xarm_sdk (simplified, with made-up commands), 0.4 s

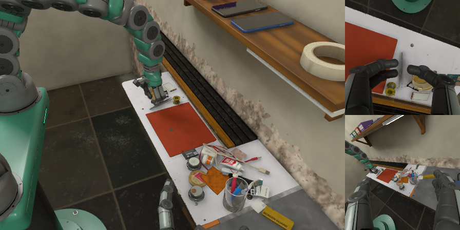R 542 -476 302, 59 75 -30, 69 -66 -28, 126, tips 0 -75 146, 12 74 147, -12 74 147. L 554 188 41, -1 0 -100, -44 90 0, 16, tips 0 17 129, 12 -16 131, -12 -16 131. Camera 432 -730 761, 16 74 -65, 98 -22 0
right.set_servo_cartesian([541.9, -476.1, 302.2, -137.0, -65.8, 6.0])
right.set_gripper_position(850)
right.move_thumb(0.0, -74.9, 145.6)
right.move_index(11.5, 73.6, 146.7)
right.move_middle(-11.5, 73.6, 146.7)
left.set_servo_cartesian([553.7, 187.7, 40.8, 179.9, -0.4, -153.7])
left.set_gripper_position(108)
left.move_thumb(0.0, 17.3, 129.4)
left.move_index(11.5, -15.7, 130.8)
left.move_middle(-11.5, -15.9, 130.8)

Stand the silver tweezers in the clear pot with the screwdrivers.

right.set_servo_cartesian([542.1, -475.8, 302.2, -137.0, -65.8, 6.0])
left.set_servo_cartesian([556.6, 186.8, 9.6, 180.2, 0.0, -152.7])
left.set_gripper_position(109)
left.move_thumb(0.0, 17.5, 129.5)
left.move_index(11.5, -15.7, 130.9)
left.move_middle(-11.5, -16.2, 131.0)
